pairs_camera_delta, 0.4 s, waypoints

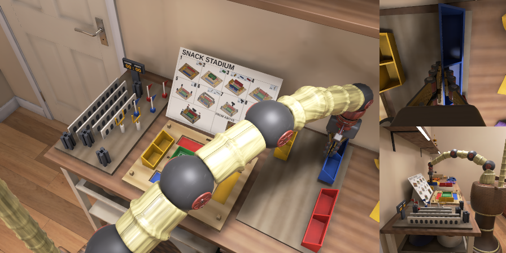R 505 90 1224, 1 64 77, 87 38 -33, 3. Base. Camera 1085, -1 -65 -76

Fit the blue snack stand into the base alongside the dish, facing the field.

position x=-43 y=-28 z=-51 rotation rx=-0.5 ry=-4.5 rz=-5.5 grip=-3 | base forward=+0 left=+0 turn_left=+0.0
